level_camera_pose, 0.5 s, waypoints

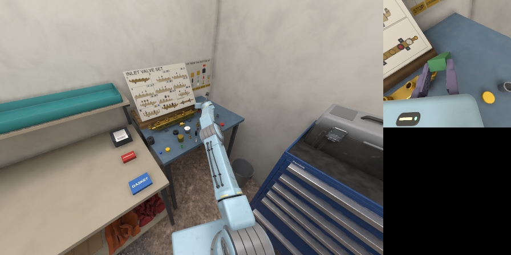R 97 518 977, -9 33 94, 99 -1 10, 29. Head -13 38. Camera 1460, 0 62 78, 100 0 0
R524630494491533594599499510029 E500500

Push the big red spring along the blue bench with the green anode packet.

R525630480491533594599500510000 E500499
